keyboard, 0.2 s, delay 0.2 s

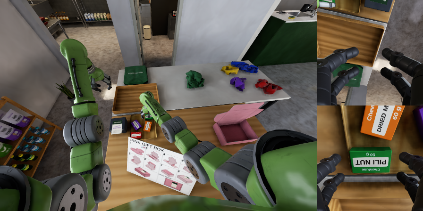R -80 788 478, -1 100 8, -99 1 -14, 91, tips 18 -53 147, 18 54 147, -18 54 147, -18 -54 147. L -331 447 470, -3 97 24, -95 4 -29, 36, tips 18 26 146, 18 -26 146, -18 -26 147, -18 26 146. Base. Camera 1648, 0 81 59, 100 0 0

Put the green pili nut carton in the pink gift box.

R> f10
